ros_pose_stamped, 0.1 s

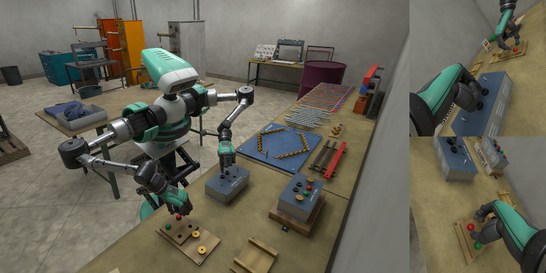R 463 -351 58, -3 -2 -100, 77 64 -4, 29, tips 15 25 125, 24 68 125, 7 69 125, -10 40 66, -21 39 59. L 481 -81 99, 27 -33 -90, -57 70 -43, 0, tips 21 -44 80, 18 -47 124, 6 -44 75, -10 -40 66, -22 -39 60. Base. Camera 936 -762 721, -56 68 -48, 78 63 -1
right_pose: {position: {x: 0.4628, y: -0.3506, z: 0.0580}, orientation: {x: -0.423, y: -0.906, z: 0.018, w: 0.009}}
right_gripper: {position: 0.0287}
right_thumb: {thumb_x: 0.0150, thumb_y: 0.0249, thumb_z: 0.1248}
right_index: {index_x: 0.0241, index_y: 0.0683, index_z: 0.1252}
right_middle: {middle_x: 0.0067, middle_y: 0.0688, middle_z: 0.1251}
right_ring: {ring_x: -0.0099, ring_y: 0.0401, ring_z: 0.0661}
right_little: {little_x: -0.0211, little_y: 0.0393, little_z: 0.0593}
left_pose: {position: {x: 0.4807, y: -0.0811, z: 0.0991}, orientation: {x: -0.326, y: 0.920, z: -0.206, w: 0.074}}
left_gripper: {position: 0.0000}
left_thumb: {thumb_x: 0.0209, thumb_y: -0.0440, thumb_z: 0.0803}
left_index: {index_x: 0.0176, index_y: -0.0467, index_z: 0.1242}
left_middle: {middle_x: 0.0063, middle_y: -0.0437, middle_z: 0.0748}
left_ring: {ring_x: -0.0101, ring_y: -0.0404, ring_z: 0.0663}
left_little: {little_x: -0.0222, little_y: -0.0391, little_z: 0.0598}
base: {forward: 0.0000, left: 0.0000, turn_left: 0.000}

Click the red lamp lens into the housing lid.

right_pose: {position: {x: 0.4630, y: -0.3506, z: 0.0436}, orientation: {x: -0.423, y: -0.906, z: 0.018, w: 0.009}}
right_gripper: {position: 0.0292}
right_thumb: {thumb_x: 0.0151, thumb_y: 0.0248, thumb_z: 0.1248}
right_middle: {middle_x: 0.0067, middle_y: 0.0689, middle_z: 0.1250}
right_ring: {ring_x: -0.0099, ring_y: 0.0401, ring_z: 0.0662}
right_little: {little_x: -0.0216, little_y: 0.0393, little_z: 0.0593}
left_pose: {position: {x: 0.4809, y: -0.0802, z: 0.0897}, orientation: {x: -0.326, y: 0.920, z: -0.206, w: 0.074}}
left_thumb: {thumb_x: 0.0216, thumb_y: -0.0446, thumb_z: 0.0800}
left_index: {index_x: 0.0174, index_y: -0.0474, index_z: 0.1252}
left_middle: {middle_x: 0.0063, middle_y: -0.0437, middle_z: 0.0747}
left_ring: {ring_x: -0.0101, ring_y: -0.0404, ring_z: 0.0662}
left_little: {little_x: -0.0222, little_y: -0.0391, little_z: 0.0597}
base: {forward: -0.0001, left: 0.0000, turn_left: 0.000}
